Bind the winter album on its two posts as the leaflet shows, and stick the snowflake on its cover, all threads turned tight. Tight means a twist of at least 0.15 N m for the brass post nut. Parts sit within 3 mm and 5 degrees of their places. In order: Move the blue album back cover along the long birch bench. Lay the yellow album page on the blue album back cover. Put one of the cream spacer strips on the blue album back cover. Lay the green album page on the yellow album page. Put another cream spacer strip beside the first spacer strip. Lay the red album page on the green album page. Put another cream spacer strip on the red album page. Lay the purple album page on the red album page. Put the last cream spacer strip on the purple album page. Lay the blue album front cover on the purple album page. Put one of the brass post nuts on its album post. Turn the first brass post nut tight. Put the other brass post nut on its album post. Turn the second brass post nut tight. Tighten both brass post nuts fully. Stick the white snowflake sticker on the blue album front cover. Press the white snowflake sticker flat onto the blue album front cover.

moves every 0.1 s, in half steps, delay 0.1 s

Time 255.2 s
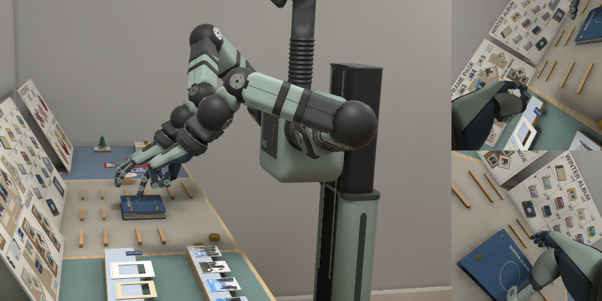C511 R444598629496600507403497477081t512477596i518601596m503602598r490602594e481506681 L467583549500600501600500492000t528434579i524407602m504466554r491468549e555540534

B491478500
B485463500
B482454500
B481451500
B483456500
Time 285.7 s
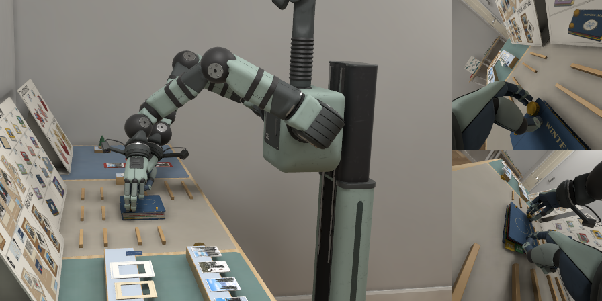C511 R442612656493597478471477407000t528566579i524592602m505534554r492531549e464527745 L440607614500600499487501599033t513484604i520438605m505438605r491466555e491521637

Ri499490503 L501500497
L500502496502502499500
L499502494
L500500496502500499500
L501500497
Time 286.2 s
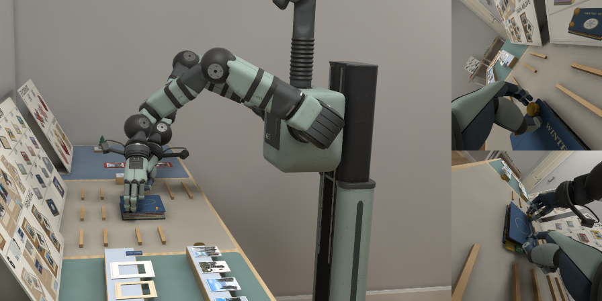C511 R442612656493597478471477407000t528566579i524592602m505534554r492531549e464527745 L440607613500600500488500599033t513484604i520438605m505438605r491466555e491521636

L502500499
Lt500499500i500502500m500502500
Lt500496500i500506500m500506500
Lt500492500i500509500m500509500
Lt500490501i500506500m500505500
Lt500494501i500506500m500506500
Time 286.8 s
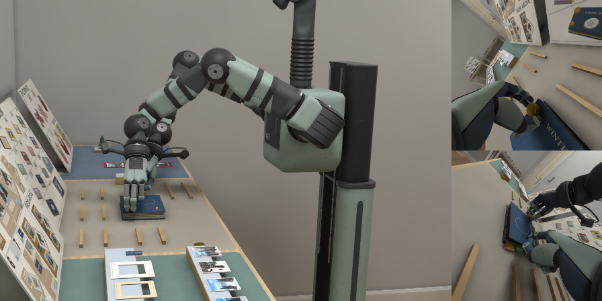C511 R442612656493597478471477407000t528566579i524592602m505534554r492531549e464527745 L440607613500600500488500599022t513479604i520445606m505444606r491466555e491521636

Lt500498499i500502499m500502499
Lt501491497i499506498m500505498r500500498
Lt502484494i499509497m499507496
L502500499500508500500t502482494m499507497r500500497
Ri499490502 L501498497500546500500t502481494i498510497m500508497
L501498497500588500500r500500498e535446448
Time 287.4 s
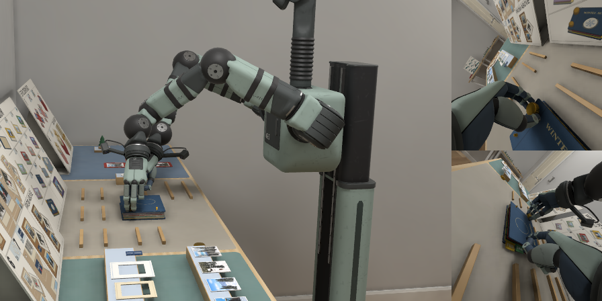C511 R442612657494597478471477407000t528566579i525592602m505534554r492531549e464527745 L439607613501600500493500600017t512477604i521447605m505447604r491466553e492518634

L501498497499610503500i498510497r500500498
Ri498489503 L502498499501616502500r500500498
Ri498490503 L502498499501618502500
L502498499501618502500r500499498
L502498499501616502500
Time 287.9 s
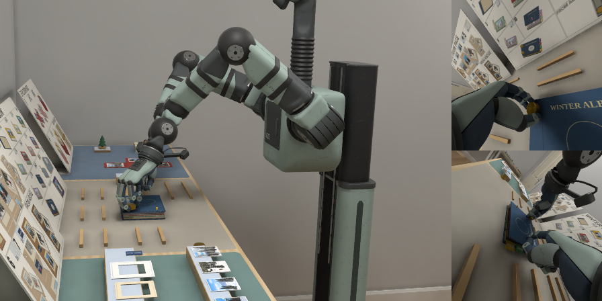C511 R442612656494597478471477407000t528566579i524592601m505534554r492531549e464527744 L440607613501600500580499560017t514477604i520447605m506448605r491466550e505506614

Ri499490504 L502498499499616503500
L502498499499616503500t499482494r500499498
Ri499489504 L502496499501616502500
L502498499501618502500
Ri499490503 L502498499499620503500
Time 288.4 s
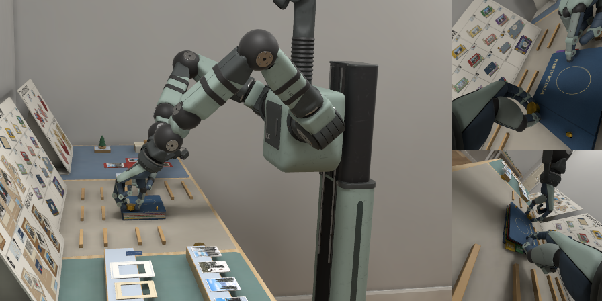C511 R442612656493597478472477407000t528566579i524592602m505534554r492531549e464527745 L440607613501600501593499462017t513477604i520446606m506447605r491464547e513512594

L501496497499616503500
L501496497500618500500
R503512505 L501498497500618500500
L501498497498616501500
L503498496498616501500
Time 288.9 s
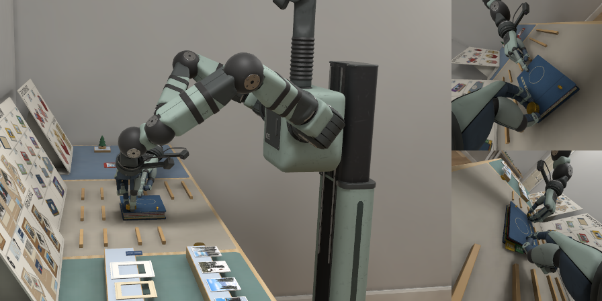C511 R442612656493597478471477407000t528566579i524592602m505534554r492531549e464527745 L439607613501600501513501401017t514476604i520446606m506447605r491464547e501527595

L503498496498616501500
L503498496498618501500t500484495i498512496m499509496e444594549
Ri498490502 L503498496498608501500t500488496i498509497m499508497
L505496497499570498500t501496499i499503499m500503499
L505496497t501500500i500499500m501500500
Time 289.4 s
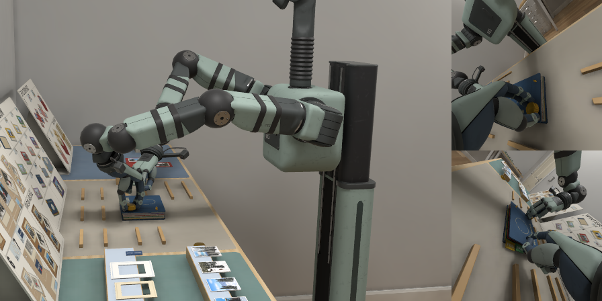C511 R442612656494597478472477407000t528566579i524593602m505534554r492531549e464527744 L439607613500600501425500434017t512476604i520446606m505446605r491464547e489546606

Lt501500500m501499500
Ri498489503 Lt501500500i500499500
R502512504i499488503 Lt501501500i500499500m500500499
Lt500503500i500497500m500498499
Ri499488504 Lt500507500i500493500m500493499r500501502
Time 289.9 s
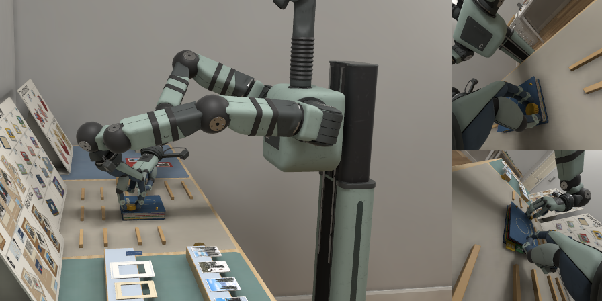C511 R442612656493597478472477407000t528566579i524592601m505534554r492531549e464527744 L440607613501600500421501438023t513479604i520443606m506443606r491464547e488547606

Lt500506500r500501504
Lt500503500m500496500r500501504
Ri499490503 Lr500501505
Li500500499m500501500r500501504
L501500502500494500500
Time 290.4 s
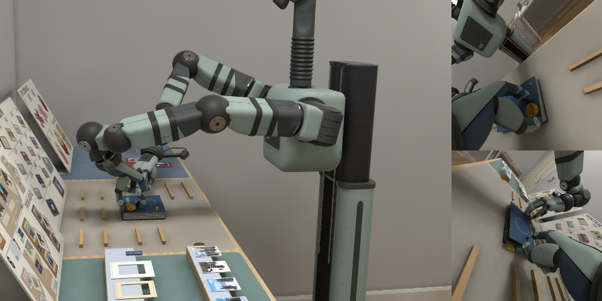C511 R442612656493597478472477407000t528566579i524592602m505534554r492531549e463527744 L440607613501600500421501439034t513484604i520437606m506437605r491466554e488547607

L501500502500454500500r500500502
L503500501500412500500
L504498498501390502500
L503496501501384502500
Ri499490504 L501496502502382499500e561412464
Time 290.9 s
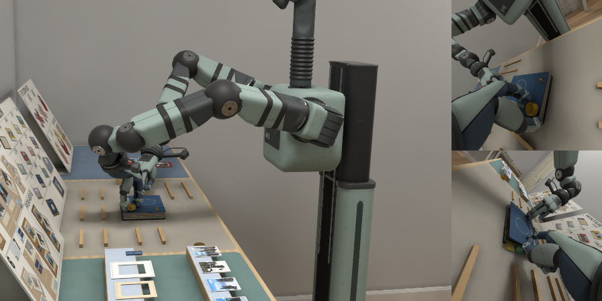C511 R442612656493597478471477407000t528566579i524592602m505534554r492531549e463527744 L439607613500600500482500402033t513483604i520438605m506438605r491466555e497532597

L501498502502384499500
L501500502502386499500
Ri499491503 L501498502500386500500
R501514506i499490503 L501498502500386500500
L500500500500386500500
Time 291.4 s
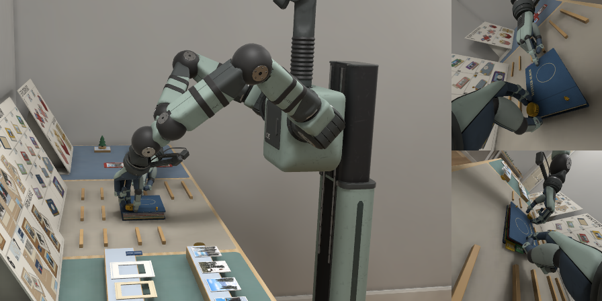C511 R442612656493597478472477407000t528566579i524592602m505534554r492531549e463527744 L440607613501600501577499436033t513483604i520438605m506438605r491466555e512514593

L500500500500386500500
Ri499491503 L499498503498384501500
R501512506 L499498503498386501500
L499500503500386500500
L498500501500384500500
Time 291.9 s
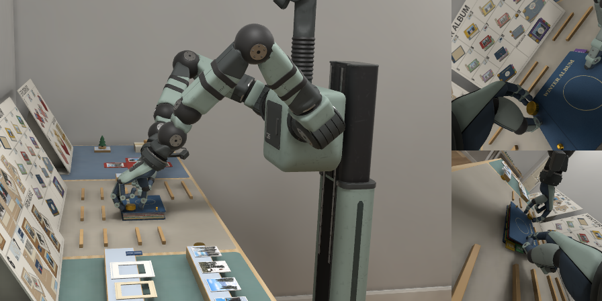C511 R442612656494597478472477407000t528566579i524593602m505534554r492531549e463527744 L440607613501600501594499534033t513483604i520438605m506438605r491466555e508505609

Ri499490502 L499500503500384500500
L499500503500384500500
Ri499491502 L499500503499382498500
Ri499489503 L499502503501382497500
L502502504502392499500
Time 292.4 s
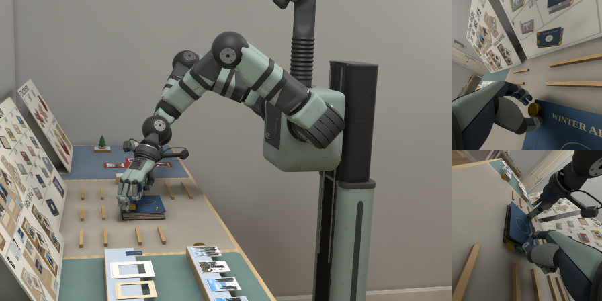C511 R442612656494597478472477407000t528566579i525593601m505534554r492531549e463527744 L440607612500600500519500598033t513483604i520438605m506438605r491466555e495514632

R502512504i498489503 L502502504502430499500
L502502504500474500500
hold
Ri498488503
Ri498488503 Lt500499500m500501500
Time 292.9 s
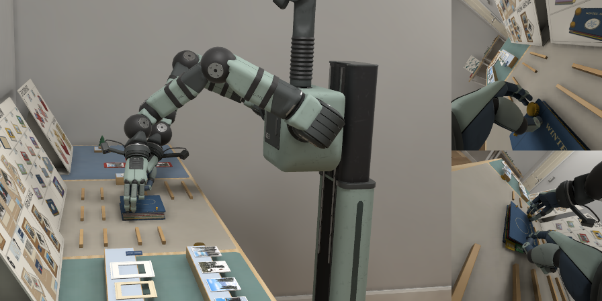C511 R442612656493597478472477407000t528566579i524592601m505534554r492531549e463527744 L440607613500600500487500599033t513483604i520438605m506438605r491466555e491520636

Lt500496500i500504500m500505500
Ri498489504 Lt500492500i500508500m500508500
Lt500490500i500510500m500510500
Ri498488504 Lt500492500m500505500
Lt500501500i500499500m499500500
Lt501494498i499502499m499503498r500500499
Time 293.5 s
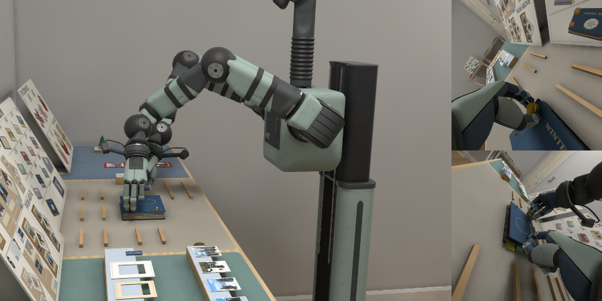C511 R442612656494597478472477407000t528566579i524592602m505534554r492531549e463527744 L440607613500600500488500599020t513478605i520444605m505445605r491466555e491520636

Lt501487496i498505498m499507497r500500497
L502500499500506500500t502482494i498508497m500509496
L501498497500546500500i499508498m500508497
L501498497500588500500t502483495i499508498m500508497r500500498
L502498499500612500500r500500498
L502498499501614502500t500483494r500500498e549450426
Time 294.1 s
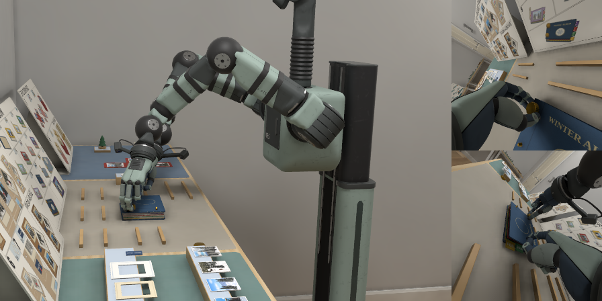C511 R442612656494597478472477407000t528566579i524592602m505534554r492531549e463527744 L440607613501600500539499592017t514476604i520445605m505447605r491466551e497511629

R502514504 L500498500501616502500r500500498
L500498500501616502500
L500498500499616503500i499509498r500499498
R503512505 L500498500499614503500
L500496500501616502500
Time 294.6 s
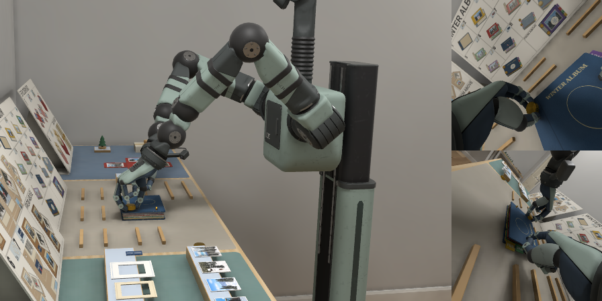C511 R442612656493597478472477407000t528566579i524592602m505534554r492531549e463527744 L440607613501600500599499513017t514476604i520445605m505446605r491465549e510506605

R501514506 L501496502500616500500t499484495r500499498
L501498502499616503500
L501498502499616503500
R501512506 L502496499500618500500
L502496499500616500500
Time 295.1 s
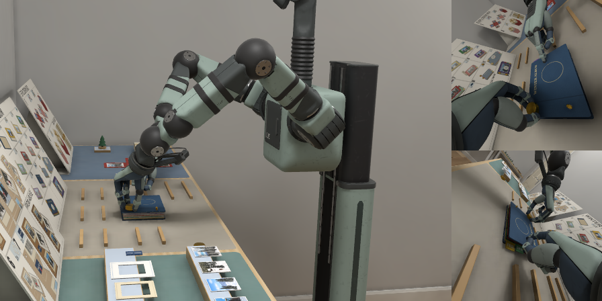C511 R442612656493597478472477407000t528566579i524592602m505534554r492531549e463527744 L440607613500600500561500421017t513476604i520445605m505446605r491464547e509516593

Ri499489503 L500498500498616501500
L502498499498616501500
L502498499498616501500
R503512507 L502498499500616500500
L502498499497614499500e445592548
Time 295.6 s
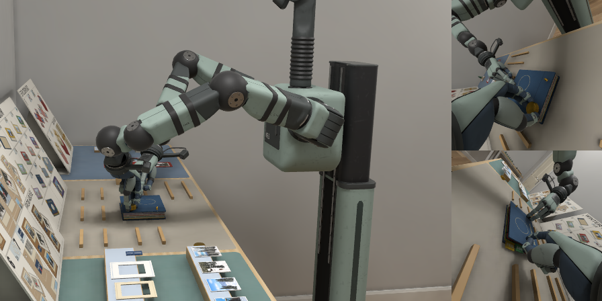C511 R442612656493597478472477407000t528566579i525592602m505534554r492531549e464527744 L439607613500600501461501408017t512475604i520445606m505445605r491464547e494537599

L503498501497606499500t500489497i499507498m500508497
Ri498489503 L504496503499566498500t501497499i500503499m500503499
R503512505 L503498501500526500500t501500500i500499500m500501500
Lt501500500m500499500
Ri498488503 Lt501501500i500499500
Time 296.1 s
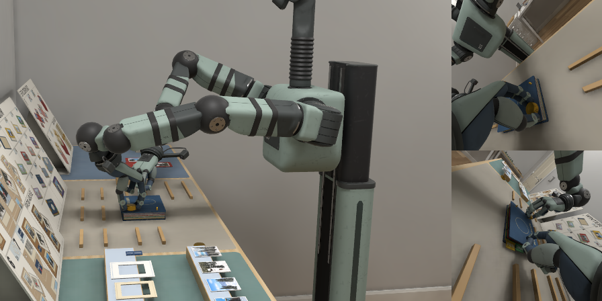C511 R442612656494597478472477407000t528566579i524592602m505534554r492531549e464527744 L439607613500600501420501439020t512476604i520443606m505443606r491464547e488547606

Li500499500m500500499
Lt501503500i500497500m500498499
R501514506 Lt500506500i500494500m500495499r500501502
Lm501494499r500501504
Lt500504500i500497500m501497500r500501504
